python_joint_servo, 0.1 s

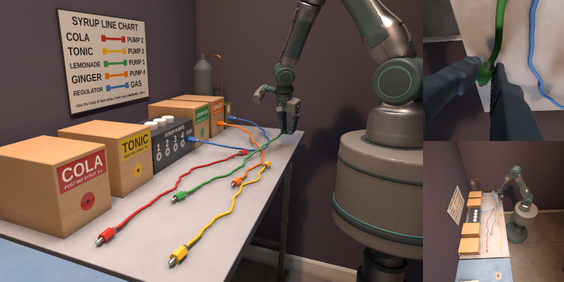R joints 6 30 128 -52 21 131, 470 -117 62, 10 -30 -95, 99 5 9, 20. Torso joints 236. Base. Camera -217 977 382, 69 -67 -28, -70 -72 0
arm.servo_j([0.102, 0.530, 2.235, -0.911, 0.375, 2.287])
arm.gripper.move(0.020)
torso.move(0.236)
base.move(0.000, 0.000, 0.000)

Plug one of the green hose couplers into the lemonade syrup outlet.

arm.servo_j([0.086, 0.521, 2.228, -0.875, 0.389, 2.265])
arm.gripper.move(0.000)
